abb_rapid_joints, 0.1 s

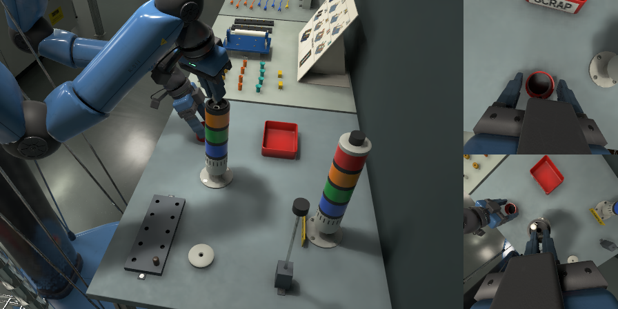R joints -30 14 115 10 -109 -22, 463 52 1098, 20 31 -93, 84 -54 0, 11. L joints 4 -20 105 4 -56 -8, 407 227 863, 48 -2 -88, -4 -100 0, 68. Torso joints 815. Base. Camera 544 -560 1503, -5 72 -69, 100 9 2
T_ROB_R: MoveAbsJ [-30.4,13.6,115.2,10.2,-108.7,-21.9], vmax, fine, tool0;
T_ROB_R: g_MoveTo 11.2;
T_ROB_L: MoveAbsJ [4.1,-20.4,104.8,3.9,-56.0,-7.9], vmax, fine, tool0;
T_ROB_L: g_MoveTo 68.4;
Set_torso [815.1];
Set_base [0.0,0.0,0.0];

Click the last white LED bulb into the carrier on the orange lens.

T_ROB_R: MoveAbsJ [-30.3,13.0,114.6,10.1,-107.3,-22.2], vmax, fine, tool0;
T_ROB_R: g_MoveTo 0.4;
T_ROB_L: MoveAbsJ [4.1,-19.9,101.5,4.0,-53.1,-8.2], vmax, fine, tool0;
Set_base [0.1,-0.2,0.0];
